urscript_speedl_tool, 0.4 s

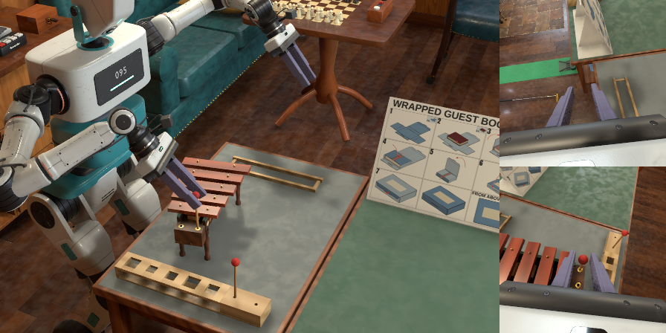R -137 982 1299, 63 76 -14, -24 2 -97, 32. L 164 943 1835, 56 79 -26, -42 0 -91, 39. Base. Camera 1196, -1 57 82, 100 1 0

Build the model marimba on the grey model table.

speedl(in_tool([0.013, 0.000, -0.015, 0.00, 0.00, 0.00]), a=5) # right
rq_move(191) # right
speedl(in_tool([0.000, 0.000, 0.000, 0.00, 0.00, 0.00]), a=5) # left
rq_move(178) # left
set_base([0.000, 0.000, 0.000])
